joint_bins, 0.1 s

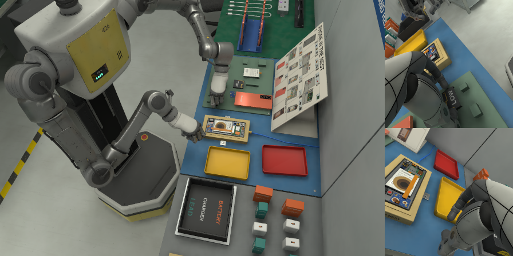R joints 20 12 -68 122 -17 -99 62, 441 42 875, 11 2 -99, 98 15 11, 9, tips 17 33 122, 18 69 123, 7 47 80, -11 43 71. L joints -4 61 -25 130 67 -57 -30, 398 294 817, 0 1 -100, -34 94 1, 24, tips 15 -23 122, 17 -79 124, 7 -47 78, -11 -44 69. Torso joints 777. Base. Camera 821 -462 1860, -34 45 -82, 84 53 -6

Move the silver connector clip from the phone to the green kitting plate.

128 128 128 128 128 128 128 22 128 128 128 128 128 128 128 128 128 128 128 128 128 128 128 128 128 128 128 60 128 128 128 128 128 128 128 128 128 128 128 128 128 128 128 128
